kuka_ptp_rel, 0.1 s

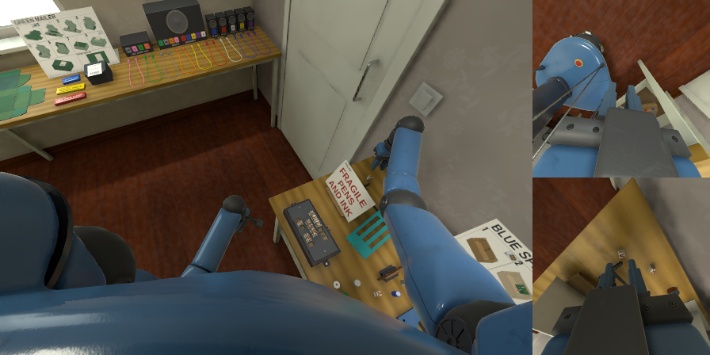R joints 14 43 50 0 -93 -19, 655 -360 857, -1 0 -100, 9 -100 0, 26. L joints -10 -11 98 0 -86 79, 356 167 697, 0 0 -100, 93 -36 0, 20. Torso joints 676. Base. Camera 96 12 1586, 50 9 -86, 17 -98 0

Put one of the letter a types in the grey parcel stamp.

R: PTP_REL {A1 0.02, A2 0.07, A3 0.36, A4 0.00, A5 -0.44, A6 -0.02}
L: PTP_REL {A1 0.01, A2 -0.08, A3 0.71, A4 0.00, A5 -0.63, A6 -0.01}
SET_torso({t1 -7.8})
